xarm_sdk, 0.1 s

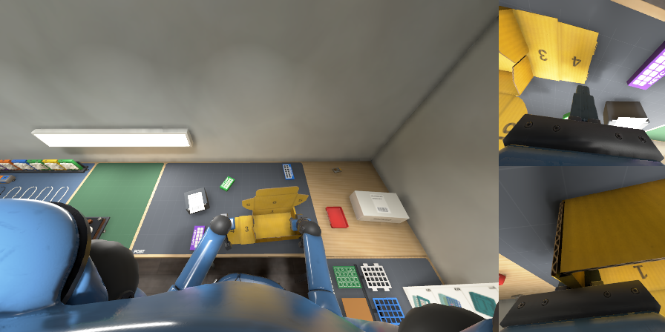R 479 -176 23, 50 13 -86, -26 97 -1, 14. L 377 173 94, 36 9 -93, -25 97 0, 0. Base. Camera 103 13 925, 62 10 -78, 16 -99 0
right.set_servo_cartesian([478.8, -176.5, 22.8, -179.7, 31.2, -164.8])
right.set_gripper_position(129)
left.set_servo_cartesian([377.5, 173.3, 93.5, -179.7, 21.5, -165.2])
left.set_gripper_position(0)
base.move(0.0, 0.0, 0.0)

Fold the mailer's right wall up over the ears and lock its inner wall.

right.set_servo_cartesian([479.2, -176.4, 18.8, -179.9, 31.9, -164.7])
right.set_gripper_position(127)
left.set_servo_cartesian([370.0, 194.4, 75.3, -180.1, 12.5, -165.3])
left.set_gripper_position(41)
